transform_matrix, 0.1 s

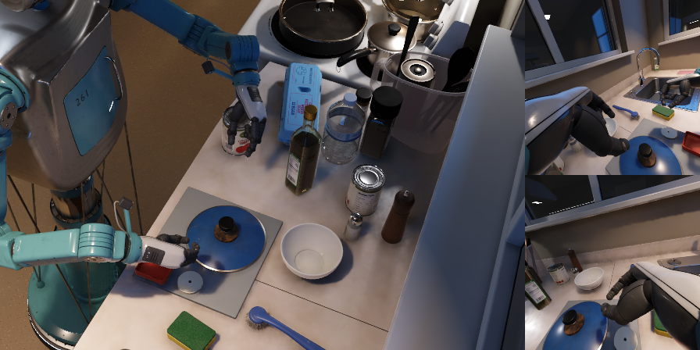R 458 -224 167, 21 77 -61, 96 -26 0, 1, tips 16 34 122, 17 58 123, 6 44 72. L 486 9 261, -8 -54 -84, -83 50 -24, 30, tips 15 -16 124, 15 -78 125, 6 -43 74. Camera 814 -1000 1448, -16 61 -77, 94 33 6
right matrix: 0.160 0.965 0.209 0.458 0.585 -0.263 0.767 -0.224 0.795 0.000 -0.606 0.167; gripper: 0.001; thumb: 0.016 0.034 0.122; index: 0.017 0.058 0.123; middle: 0.006 0.044 0.072
left matrix: -0.552 -0.830 -0.078 0.486 -0.679 0.502 -0.536 0.009 0.484 -0.243 -0.841 0.261; gripper: 0.030; thumb: 0.015 -0.016 0.124; index: 0.015 -0.078 0.125; middle: 0.006 -0.043 0.074

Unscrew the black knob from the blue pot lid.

right matrix: 0.148 0.969 0.197 0.462 0.594 -0.246 0.766 -0.207 0.790 0.004 -0.612 0.141; gripper: 0.015; thumb: 0.014 0.025 0.125; index: 0.015 0.068 0.126; middle: 0.006 0.044 0.075
left matrix: -0.648 -0.756 -0.093 0.483 -0.655 0.616 -0.438 -0.020 0.388 -0.223 -0.894 0.240; index: 0.016 -0.078 0.125; middle: 0.006 -0.044 0.075
